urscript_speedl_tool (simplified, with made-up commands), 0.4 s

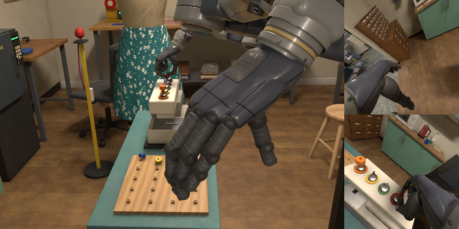R -41 428 1423, 2 99 -13, -99 0 -13, 3, tips 18 33 106, 19 58 109, 6 45 63, -10 42 56, -22 42 51. L 51 210 337, 0 100 0, 95 0 31, 96, tips 15 12 123, 21 -106 124, 4 -106 125, -13 -107 122, -28 -104 102. Base. Camera 661, -2 39 92, 100 4 0

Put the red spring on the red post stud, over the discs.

right: speedl(in_tool([-0.004, 0.000, 0.022, 0.00, 0.00, 0.00]), a=5)
right: rq_move(254)
right: set_thumb([0.000, 0.000, 0.000])
right: set_index([0.003, -0.003, -0.003])
right: set_middle([0.000, 0.000, 0.000])
right: set_ring([-0.002, 0.003, -0.002])
right: set_little([0.000, 0.000, 0.000])
left: speedl(in_tool([0.000, 0.000, 0.000, 0.00, 0.00, 0.00]), a=5)
left: rq_move(0)
left: set_thumb([0.000, 0.000, 0.000])
left: set_index([0.000, 0.000, 0.000])
left: set_middle([0.000, 0.000, 0.000])
left: set_ring([0.000, 0.000, 0.000])
left: set_little([0.000, 0.000, 0.000])
set_base([0.000, 0.000, 0.000])
